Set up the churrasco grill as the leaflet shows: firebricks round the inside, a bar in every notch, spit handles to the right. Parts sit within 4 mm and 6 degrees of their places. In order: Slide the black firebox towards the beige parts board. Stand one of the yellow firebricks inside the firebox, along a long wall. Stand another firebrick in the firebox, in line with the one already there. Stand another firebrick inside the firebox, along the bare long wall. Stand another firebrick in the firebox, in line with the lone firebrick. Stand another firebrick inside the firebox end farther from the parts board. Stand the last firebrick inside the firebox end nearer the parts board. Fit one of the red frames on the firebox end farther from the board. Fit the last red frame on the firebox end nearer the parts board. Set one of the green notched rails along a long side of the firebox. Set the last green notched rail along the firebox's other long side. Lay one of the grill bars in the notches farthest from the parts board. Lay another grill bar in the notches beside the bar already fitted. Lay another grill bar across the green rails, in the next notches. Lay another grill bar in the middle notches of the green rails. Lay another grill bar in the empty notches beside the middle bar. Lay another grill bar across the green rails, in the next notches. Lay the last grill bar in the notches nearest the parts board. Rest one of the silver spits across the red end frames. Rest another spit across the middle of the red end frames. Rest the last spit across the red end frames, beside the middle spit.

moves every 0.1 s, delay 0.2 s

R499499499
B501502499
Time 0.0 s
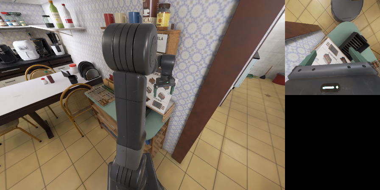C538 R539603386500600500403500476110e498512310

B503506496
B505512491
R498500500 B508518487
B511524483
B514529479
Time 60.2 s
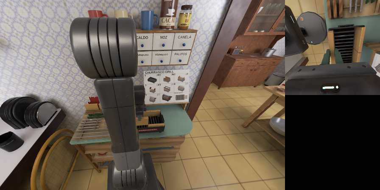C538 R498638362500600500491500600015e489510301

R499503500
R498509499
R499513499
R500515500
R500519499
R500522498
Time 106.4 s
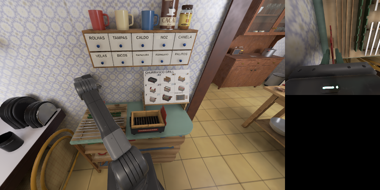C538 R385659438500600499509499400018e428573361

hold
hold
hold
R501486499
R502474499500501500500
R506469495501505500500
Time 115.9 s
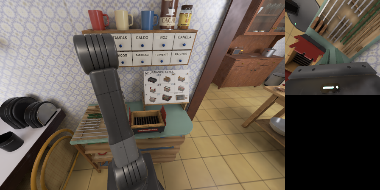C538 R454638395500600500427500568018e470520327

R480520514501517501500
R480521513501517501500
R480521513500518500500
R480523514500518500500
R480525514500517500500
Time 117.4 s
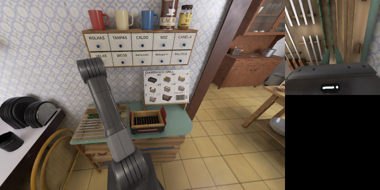C538 R430667412499600500491500600018e450542350

R483505498
R474508497
R469510496500500499500
R470513496
R476517496
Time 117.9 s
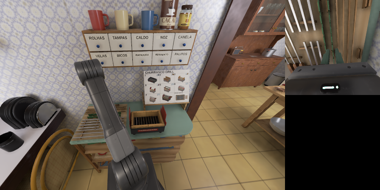C538 R421670411500600500491500600018e443546351

R487519497
R496519499
R500516500
R501511499
R501505499
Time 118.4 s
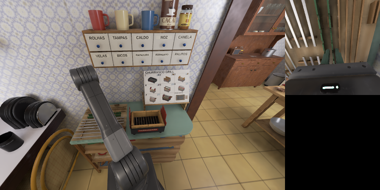C538 R412680410501600500491500600018e437554353

R501501499
hold
R501499499500500500482
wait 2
R501499500
hold
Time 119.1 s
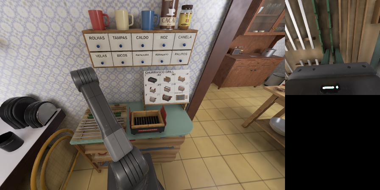C538 R412683410501600500491500600018e436554354

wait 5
R502499499
hold
hold
hold
R502488499
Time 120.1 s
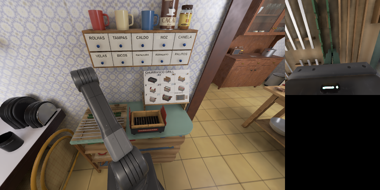C538 R412682410501600500491500600004e436554354

R506477499
R517469497
R530465495
R539467494
R544471493
R546474493
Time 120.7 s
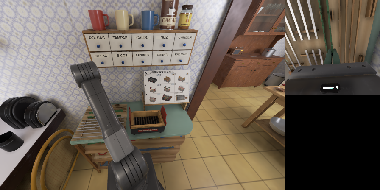C538 R421669409500600500491500600004e446542348

R547476493
R548479493
R549480493
R549481493
R549482493
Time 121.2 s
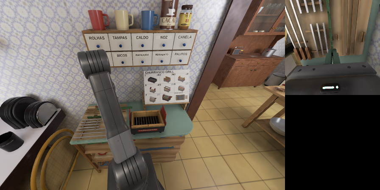C538 R447656405500600500491500600004e463530342

R550484493
R551486492
R551488492
R551489493
R551491493
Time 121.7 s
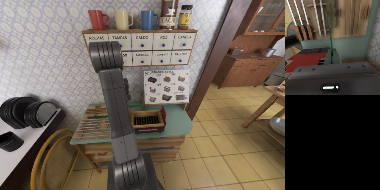C538 R474648402500600500491500600004e477523336

R551493493
R550496493
R548500493
R537504495
R523505496
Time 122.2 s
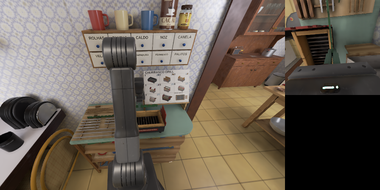C538 R502645398500600500491500600004e490521334

R510503498
hold
R500499499501500500500
hold
hold
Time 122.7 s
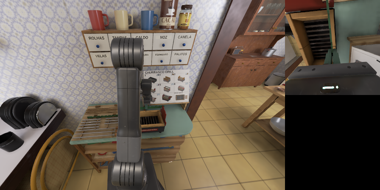C538 R511647397500600500491500600004e492522335

hold
hold
R499499499
R498499499
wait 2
R500498499
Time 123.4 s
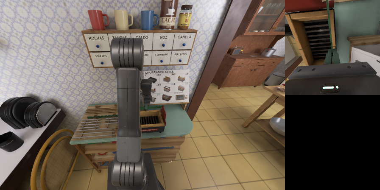C538 R511647397500600500491500600004e492522335

hold
R500501499
R500506499
R499508499
R499508499
R500508499
R500508498
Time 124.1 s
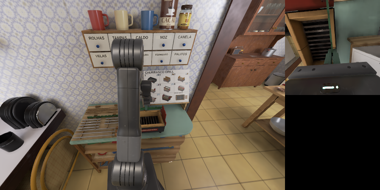C538 R510650397500600500491500600004e492523338

R500507498
R499507499
R500506499
hold
hold
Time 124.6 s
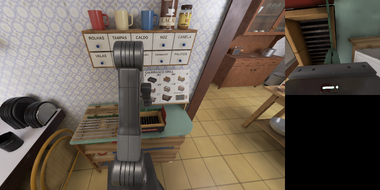C538 R511655397500600500491500600004e492525341

hold
R499500499500500500514
hold
hold
hold
R500493499
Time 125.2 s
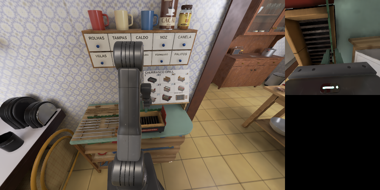C538 R510655397500600500491500600018e492525341

R500483499
R496475499
R488472499
R475475500
R461484502
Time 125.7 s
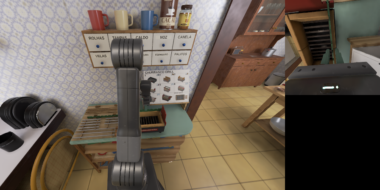C538 R508646397500600500491500600018e491521334

R453494503
R450502504
R450507504
R451510505
R452512505
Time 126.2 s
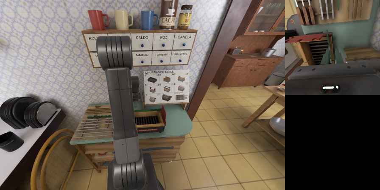C538 R484643400501600500491500600018e481521332

R452514505500500501500
R452516504
R453517504
R454518504
R454519504
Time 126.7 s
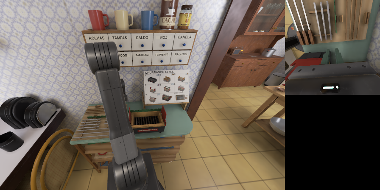C538 R454653403501600500491500600018e467527339

R456521504
R458522503
R465521502
R477518501
R488512500
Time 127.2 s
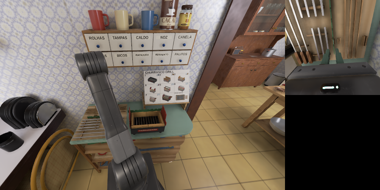C538 R434664404501600500491500600018e452536345

R496505499
hold
hold
hold
hold
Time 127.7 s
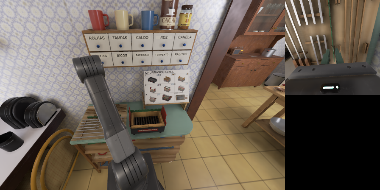C538 R430667405500600500491500600018e450539346

hold
R502499500
hold
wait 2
R492502498
R482505498
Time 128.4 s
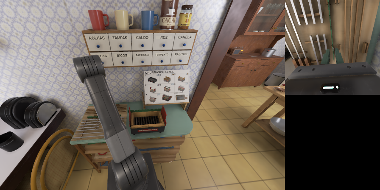C538 R431667405500600500491500600018e450539347

R473508497
R468511496
R470514496
R476516497
R486519498
